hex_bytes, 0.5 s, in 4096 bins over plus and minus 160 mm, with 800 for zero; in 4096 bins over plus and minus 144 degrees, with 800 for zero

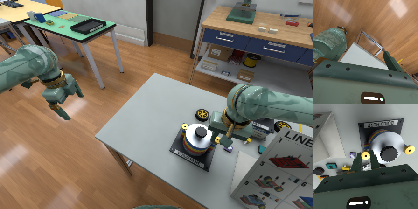R 221 448 211, 0 100 -1, -93 0 37, 23. L -340 419 347, 0 100 1, 7 -1 100, 110. Base. Head 0 50. Camera 568, 0 77 64, 100 0 0

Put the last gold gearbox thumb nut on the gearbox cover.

7F77FB898800800800FFB800800800800800800000800800800800800
